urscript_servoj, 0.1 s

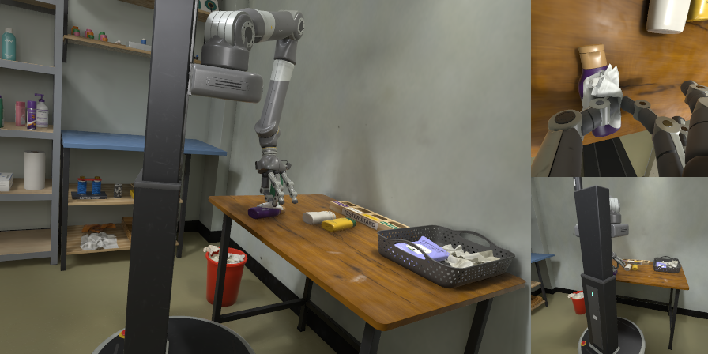R joints -49 67 2 123 99 -24 34, 308 179 817, 13 -33 -93, 34 -87 36, 0, tips 0 -13 175, 30 95 176, 0 10 178, -30 95 176. Torso joints 967. Base. Camera -46 -1096 1162, 23 95 -19, 97 -21 13
servoj([-0.8595, 1.1653, 0.0415, 2.1453, 1.7215, -0.4130, 0.5945])
rq_move(255)
set_thumb([0.000, -0.013, 0.175])
set_index([0.030, 0.095, 0.176])
set_middle([0.000, 0.010, 0.178])
set_ring([-0.030, 0.095, 0.176])
set_torso([0.967])
set_base([0.000, 0.000, 0.0000])

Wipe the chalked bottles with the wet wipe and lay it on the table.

servoj([-0.9163, 1.1939, 0.0406, 2.2243, 1.4789, -0.4087, 0.9075])
set_thumb([0.000, 0.005, 0.167])
set_middle([0.000, -0.020, 0.162])
set_torso([0.968])
set_base([0.000, 0.000, -0.0003])
